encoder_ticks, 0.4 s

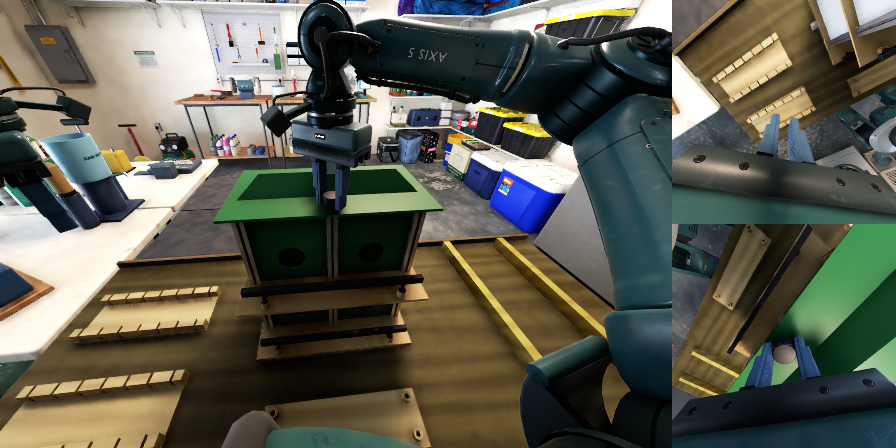R joints 122 32 -97 95 -62 98 -65, 434 -120 376, 0 0 -100, 79 62 0, 29. L joints 120 46 -99 84 -70 105 -16, 487 268 379, 0 -1 -100, -83 -56 1, 14. Torso joints 488. Base. Head -18 35. Camera 113 -25 561, 78 -25 -58, -30 -95 0
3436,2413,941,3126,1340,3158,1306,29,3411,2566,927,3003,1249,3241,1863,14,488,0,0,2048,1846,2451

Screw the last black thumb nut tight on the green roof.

3499,2405,856,3126,1386,3116,1886,0,3411,2565,927,3005,1250,3241,1866,14,488,0,0,2048,1847,2451
